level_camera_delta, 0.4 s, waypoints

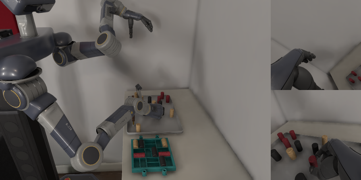R 90 578 870, -3 74 67, 100 0 5, 8, tips 15 31 125, 15 64 125, 7 44 72, -10 40 64, -21 39 58. L 26 184 1073, 31 95 9, -95 30 10, 96, tips 15 12 123, 21 -106 124, 4 -106 125, -13 -107 122, -28 -104 102. Base. Camera 1471, -1 45 89, 100 2 0

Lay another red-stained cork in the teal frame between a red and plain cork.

R500494500500500500492t500509498i501492498m500500496r500500496l501501496 L500500500 B500500500
